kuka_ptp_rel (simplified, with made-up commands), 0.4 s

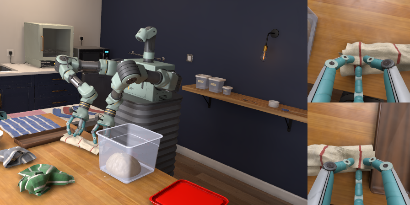R joints 97 28 -122 129 -157 79 20, 459 -98 939, 44 9 -89, -26 -94 -22, 29, tips 0 -21 147, 18 10 146, -22 13 147. L joints 107 10 -134 131 -150 82 60, 422 89 942, 44 10 -89, 62 -75 22, 25, tips 0 21 147, 18 -11 146, -17 -10 146. Torso joints 434. Base. Camera 1332 1321 1579, -70 -67 -25, -70 70 9

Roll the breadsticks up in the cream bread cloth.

R: PTP_REL {A1 2.56, A2 0.43, A3 1.99, A4 -0.87, A5 9.15, A6 -1.55, A7 -4.04}
R: GRIP(36.4)
R: SET_thumb({thumb_x 0.0, thumb_y -5.7, thumb_z 0.0})
R: SET_index({index_x 3.3, index_y 1.3, index_z 0.0})
R: SET_middle({middle_x -0.6, middle_y -0.1, middle_z -1.0})
L: PTP_REL {A1 1.90, A2 2.73, A3 2.70, A4 -0.56, A5 7.49, A6 -3.70, A7 -4.60}
L: GRIP(42.9)
L: SET_thumb({thumb_x 0.0, thumb_y 4.3, thumb_z 0.0})
L: SET_index({index_x 4.1, index_y -2.1, index_z 0.0})
L: SET_middle({middle_x -6.5, middle_y -3.2, middle_z -0.6})
